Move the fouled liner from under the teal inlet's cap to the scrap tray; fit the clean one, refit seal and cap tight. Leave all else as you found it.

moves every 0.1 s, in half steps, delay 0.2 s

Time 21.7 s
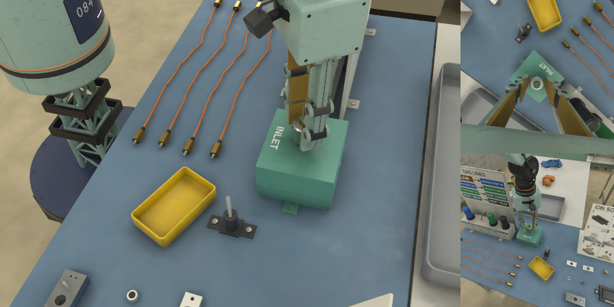C549 R516631375500600500476500597047e465451420

R500500500500498500460
R500500500500500500460
R500500500500500500460
hold
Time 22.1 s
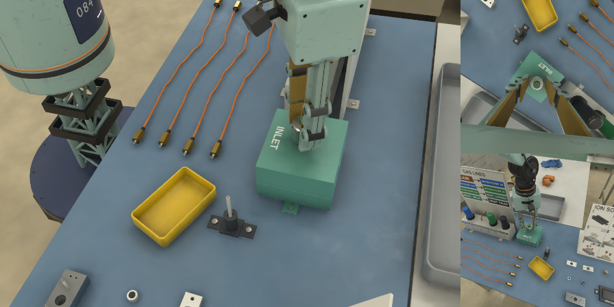C549 R516631375500600500478500598048e465451420

R500500502500500500462
hold
R500500502500482500500
R500498502500448500500
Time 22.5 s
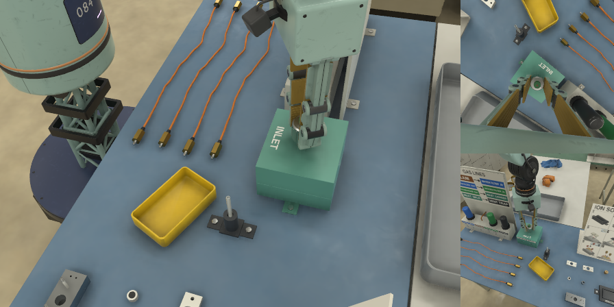C549 R516631375500600500478500598037e465450420

R500496502502426500500
R500496502502422500500
R500494502500422500500
R500492502500420500500
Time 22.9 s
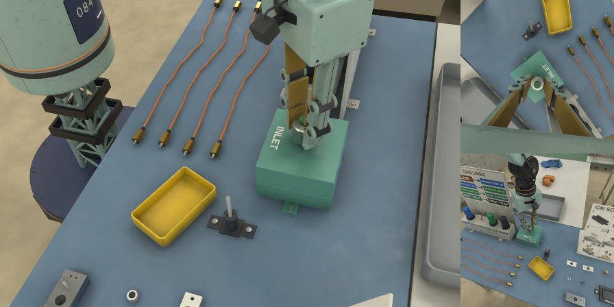C549 R516631375500600500448500585037e465450420

R500492502500420500500
R500490502500420500500
R500490502500422500500
R500496500502422500500
